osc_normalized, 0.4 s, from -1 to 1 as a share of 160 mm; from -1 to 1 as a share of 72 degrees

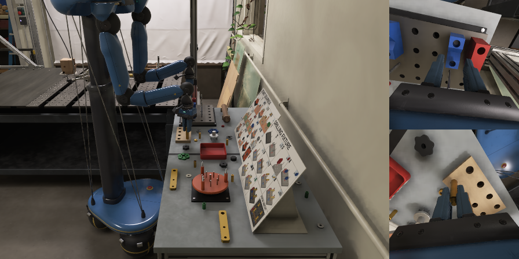R 437 -137 76, 0 0 -100, -95 31 0, 15. L 353 284 118, 0 0 -100, -21 98 0, 39. Base. Camera 825 -1693 798, -20 89 -41, 98 22 0

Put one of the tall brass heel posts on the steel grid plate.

[-0.003, 0.005, 0.254, 0.000, 0.000, 0.000, 1.00, 0.000, 0.000, 0.000, 0.000, 0.000, 0.000, 0.17, 0.000, 0.000, 0.000]
